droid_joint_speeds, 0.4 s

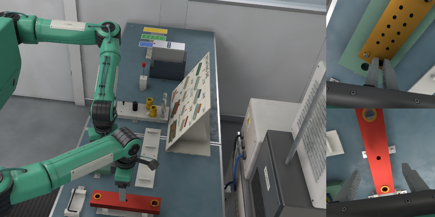R joints 90 45 -96 91 -91 85 -134, 643 -270 135, 0 -1 -100, 0 -100 1, 78. L joints 90 9 -107 94 89 -74 -162, 525 -58 64, 1 1 -100, 92 39 1, 9. Torso joints 646. Base. Camera 766 -979 1070, -2 77 -63, 99 9 7

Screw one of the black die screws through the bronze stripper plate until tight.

[0.00, 0.00, 0.00, 0.00, 0.00, 0.00, 0.00, 0.29, 0.00, 0.00, 0.00, 0.00, -0.01, -0.01, 0.05, 0.79, 0.000, 0.000, 0.000, 0.000]
